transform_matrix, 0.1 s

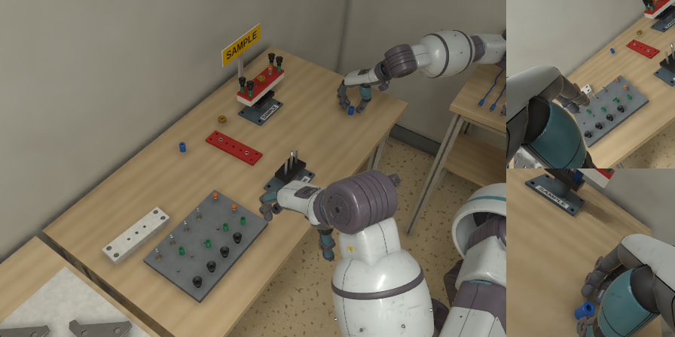R 735 -132 38, 0 0 -100, 99 15 0, 28, tips 21 33 153, 33 82 155, 9 82 155. L 398 561 344, 0 0 -100, -100 0 0, 119, tips 21 14 152, 30 -130 154, 6 -130 154. Camera 92 997 1123, 47 -47 -75, -71 -71 0
right matrix: -0.146 0.989 -0.001 0.735 0.989 0.146 0.003 -0.132 0.003 0.000 -1.000 0.038; gripper: 0.028; thumb: 0.021 0.033 0.153; index: 0.033 0.082 0.155; middle: 0.009 0.082 0.155
left matrix: -0.001 -1.000 0.001 0.398 -1.000 0.001 0.000 0.561 0.000 -0.001 -1.000 0.344; gripper: 0.119; thumb: 0.021 0.014 0.152; index: 0.030 -0.130 0.154; middle: 0.006 -0.130 0.154

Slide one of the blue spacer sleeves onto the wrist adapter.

right matrix: -0.146 0.989 0.001 0.734 0.989 0.146 0.004 -0.132 0.004 0.001 -1.000 0.031; thumb: 0.021 0.034 0.153; index: 0.034 0.082 0.155
